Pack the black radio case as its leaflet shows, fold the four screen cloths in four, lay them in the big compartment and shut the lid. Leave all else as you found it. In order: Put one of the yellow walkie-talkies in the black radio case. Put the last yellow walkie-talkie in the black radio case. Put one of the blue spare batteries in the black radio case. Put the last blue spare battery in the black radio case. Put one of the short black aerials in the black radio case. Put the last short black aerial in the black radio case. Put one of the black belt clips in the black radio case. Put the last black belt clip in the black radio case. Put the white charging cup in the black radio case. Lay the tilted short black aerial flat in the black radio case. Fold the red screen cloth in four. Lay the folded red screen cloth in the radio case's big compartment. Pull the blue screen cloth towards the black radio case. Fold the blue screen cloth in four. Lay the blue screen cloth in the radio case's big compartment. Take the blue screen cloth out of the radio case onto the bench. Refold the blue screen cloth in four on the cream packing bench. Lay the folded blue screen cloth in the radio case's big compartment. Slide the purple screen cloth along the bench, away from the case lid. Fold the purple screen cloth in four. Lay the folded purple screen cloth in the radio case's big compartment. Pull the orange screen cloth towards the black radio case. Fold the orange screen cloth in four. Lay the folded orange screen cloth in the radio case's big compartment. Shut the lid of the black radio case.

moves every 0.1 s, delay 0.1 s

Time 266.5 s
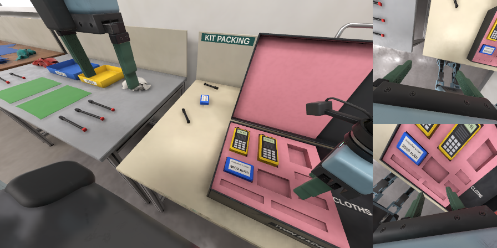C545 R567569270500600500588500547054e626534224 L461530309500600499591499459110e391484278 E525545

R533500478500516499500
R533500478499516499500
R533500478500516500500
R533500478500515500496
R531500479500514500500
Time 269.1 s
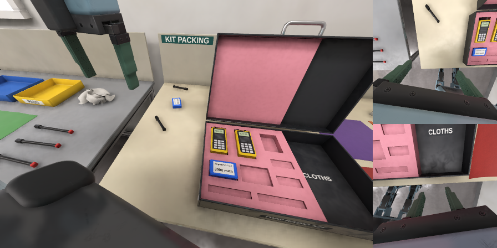C545 R595569252500600500600500502050e634537189 L461530309500600499591500459110e391484279 E525544

B502504492
B502505491
B502505490
B502505488
B502506487
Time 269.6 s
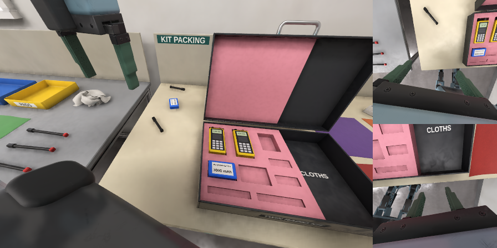C545 R595569252500600500600500502050e634537189 L461530309500600499591499459110e392484279 E525544

B502507486
B503507485
B503507484
B503507484
B503507484
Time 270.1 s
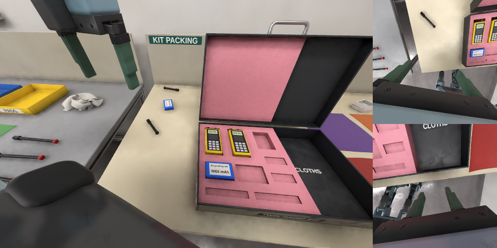C545 R595569252500600500600500502050e634537188 L461530309500600499591499459110e392484279 E525544

B503508483
B503508482
B503508482
B503508483
B503508483
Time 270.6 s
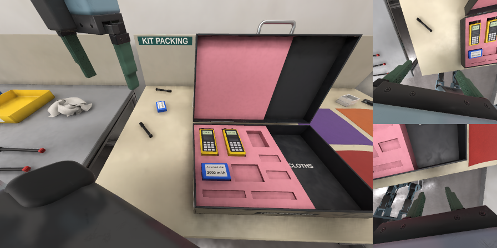C545 R595569252500600500600500502050e634537188 L461530309500600499591499459110e392484279 E525544

B503508483
B503508483
B503508483
B503507484
B503507485
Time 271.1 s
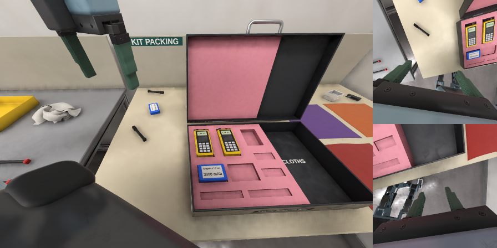C545 R595569252500600500600500502050e634537189 L461530309500600499591499459110e392484279 E525544

B503507486
B503506487
B502505488
B502505489
B502505490
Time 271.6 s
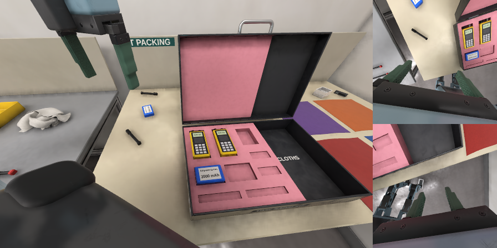C545 R595569252500600500600500502050e634537189 L461530309500600499591499459110e392484279 E525545

B501504492
B501503493
B501502495
B501502496
hold
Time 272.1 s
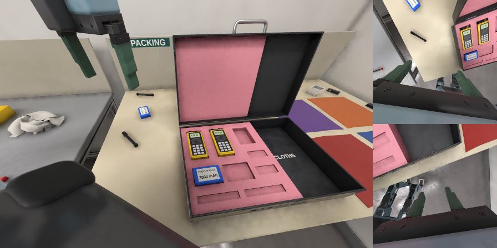C545 R595569252500600500600500502050e634537189 L461530309500600499591499459110e391484279 E525544

hold
hold
hold
hold
hold
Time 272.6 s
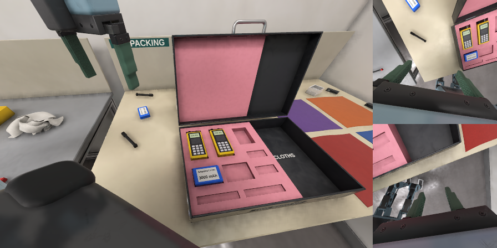C545 R595569252500600500600500502050e634537189 L461530309500600499591499459110e391484278 E525544

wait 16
L499500501
L497499503500498499500
L493498506501496498500
L489497508502495498500
L486497511502494497500e490504493
L483497513501492496500e488505492
